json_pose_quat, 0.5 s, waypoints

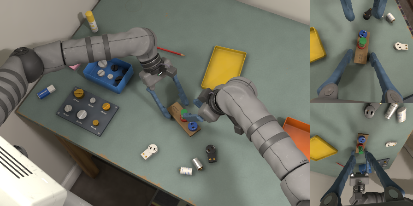R 520 -61 111, 3 53 -85, -100 6 0, 38. L 537 20 26, -22 -54 -82, -93 37 0, 57. Camera 45 -366 1238, 34 33 -88, 52 -84 -11
{"right": {"position": [0.520, -0.061, 0.111], "rotation": [0.198, -0.658, 0.702, 0.189], "gripper": 0.038}, "left": {"position": [0.537, 0.020, 0.026], "rotation": [0.252, 0.533, -0.790, 0.169], "gripper": 0.057}}

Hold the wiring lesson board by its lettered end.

{"right": {"position": [0.521, -0.057, 0.105]}, "left": {"position": [0.537, 0.019, 0.020], "rotation": [0.251, 0.530, -0.792, 0.168], "gripper": 0.028}}
